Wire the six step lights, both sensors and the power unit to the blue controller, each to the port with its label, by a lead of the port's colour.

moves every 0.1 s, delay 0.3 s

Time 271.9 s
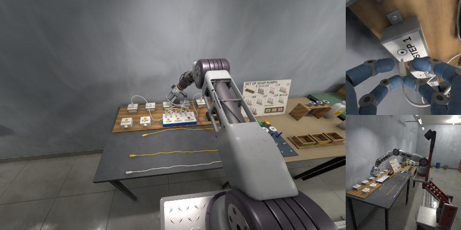C545 R494647444444582515471498404023t518481631i518519630m482507643r482490645e538550353 E494545

hold
hold
R501504500499500502500
R501507499499500503500
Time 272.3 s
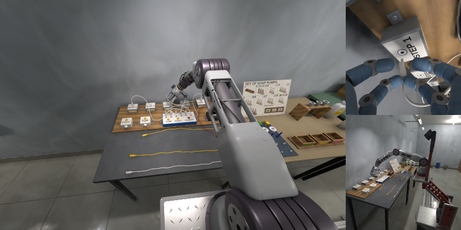C545 R494647444444582515471498404023t518481631i518519630m482507643r482490645e538550353 E494545

R501508500499500502500
R501506500
R501506500
R500505500
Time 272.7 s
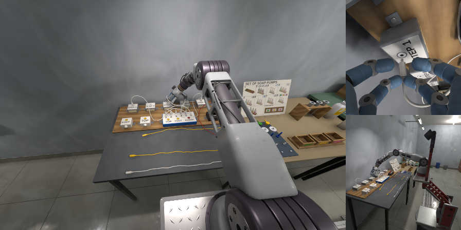C545 R494649444442580514471496404023t518481631i518519630m482507643r482490645e539553354 E494545

R500506500
R500507500
R500507500
R500507500
